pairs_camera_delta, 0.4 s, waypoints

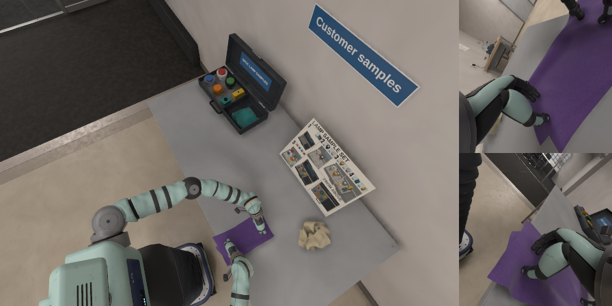R 3 473 1098, 1 43 90, -41 -82 40, 35, tips 13 16 104, 18 64 105, 3 64 105. L 152 371 1142, 15 37 92, -41 -82 40, 35, tips 12 -16 105, 18 -63 105, 3 -63 106. Base. Camera 1207, -2 -44 -90

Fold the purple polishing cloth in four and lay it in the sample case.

R: position x=+0 y=+1 z=+1 grip=+1 thumb thumb_x=+0 thumb_y=-1 thumb_z=+1 index index_x=+0 index_y=+0 index_z=+1 middle middle_x=+0 middle_y=+0 middle_z=+0 | L: position x=+0 y=+1 z=+2 rotation rx=+0.1 ry=+0.0 rz=-0.1 thumb thumb_x=+0 thumb_y=+0 thumb_z=+0 index index_x=+0 index_y=+0 index_z=+0 middle middle_x=+0 middle_y=+0 middle_z=+0 | base forward=+1 left=+0 turn_left=+0.0
